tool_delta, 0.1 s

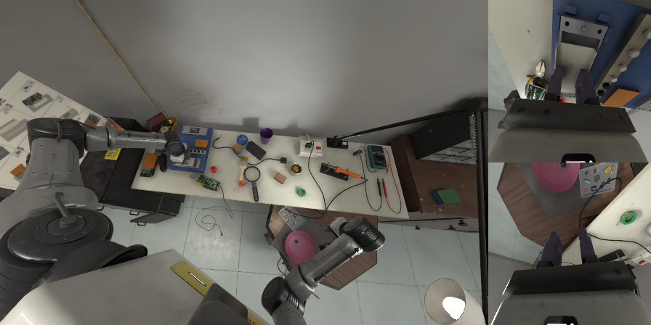R 353 698 -14, 0 100 0, -61 0 79, 30. L -313 792 332, -1 100 -9, 11 9 99, 25. Base. Head 32 68. Camera 867, 0 93 38, 100 0 0

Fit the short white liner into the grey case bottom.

L498502505500500500504 B500500500 E499500
